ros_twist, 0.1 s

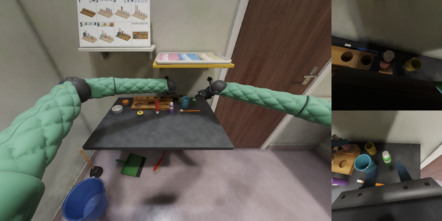R 915 -261 112, 72 26 -65, 34 -94 0, 51. L 1017 -27 90, 77 0 -64, 0 -100 -1, 29. Base. Head 0 34. Camera 153 -3 513, 82 0 -57, 0 -100 0

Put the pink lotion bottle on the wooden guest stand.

right_twist: {linear: {x: 0.000, y: 0.000, z: 0.000}, angular: {x: 0.00, y: 0.00, z: 0.00}}
right_gripper: {position: 0.051}
left_twist: {linear: {x: 0.001, y: -0.009, z: -0.031}, angular: {x: 0.00, y: 0.00, z: 0.00}}
left_gripper: {position: 0.020}
cmd_vel: {linear: {x: 0.000, y: 0.000}, angular: {z: 0.00}}
head: {pan: 0.00, tilt: 0.00}
